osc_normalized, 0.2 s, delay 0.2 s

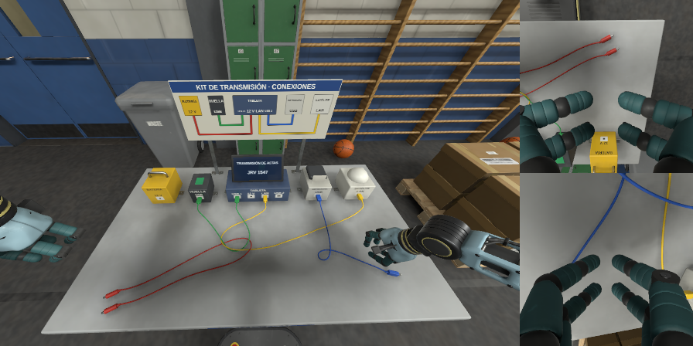R 356 -369 82, 29 6 -96, 93 21 29, 12, tips 19 -14 131, 19 14 131, -19 14 131, -19 -14 131. L 286 428 254, 0 0 -100, 0 100 0, 21, tips 19 18 108, 19 -20 108, -19 -20 108, -19 20 108. Base. Camera 133 -1 637, 71 -1 -70, -1 -100 0

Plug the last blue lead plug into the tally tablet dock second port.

[-0.122, -0.088, -0.075, -0.004, -0.041, -0.181, 0.79, 0.000, 0.000, 0.000, 0.000, 0.000, 0.000, 0.000, 0.000, 0.000, 0.000, 0.000, 0.000, -0.002, 0.001, 0.000, 0.000, 0.000, 0.000, 0.61, 0.000, 0.000, 0.000, 0.000, 0.000, 0.000, 0.000, 0.000, 0.000, 0.000, 0.000, 0.000, 0.000, 0.000, 0.000]
